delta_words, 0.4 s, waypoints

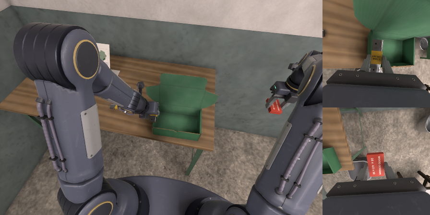R 487 550 404, 0 100 0, 98 0 -18, 44. L -37 633 426, 34 88 35, 94 -28 -21, 31. Base. Head 10 54. Camera 1581, 0 81 59, 100 0 0

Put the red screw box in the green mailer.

R right 1 close 5 L right 163 down 24 away 4 tipnear 7 tipleft 7 close 6 B500500500
